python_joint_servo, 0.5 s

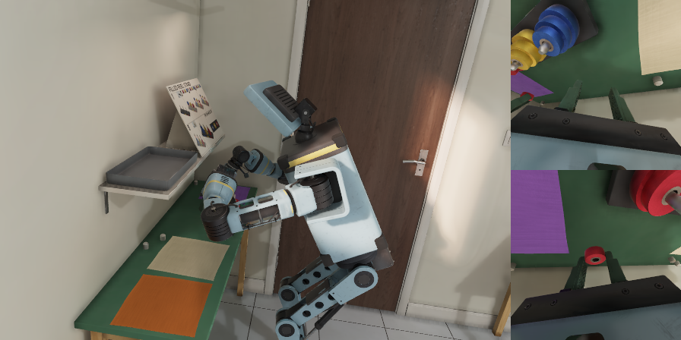R joints 50 47 -15 122 50 -88 14, 512 -301 100, 47 19 -86, -38 93 0, 35. L joints 98 20 -77 110 52 -81 47, 500 -27 120, 37 -32 -87, 62 78 -1, 50. Torso joints 370. Base. Camera 162 1384 804, 10 -94 -33, -99 -13 9
right.servo_j([0.868, 0.821, -0.270, 2.125, 0.881, -1.539, 0.236])
right.gripper.move(0.035)
left.servo_j([1.711, 0.351, -1.341, 1.927, 0.900, -1.414, 0.823])
left.gripper.move(0.050)
torso.move(0.370)
base.move(0.000, 0.000, 0.000)

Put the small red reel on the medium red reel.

right.servo_j([0.940, 0.864, -0.251, 2.263, 1.106, -1.640, 0.136])
right.gripper.move(0.030)
left.servo_j([1.648, 0.463, -1.350, 1.830, 0.814, -1.341, 0.873])
left.gripper.move(0.047)
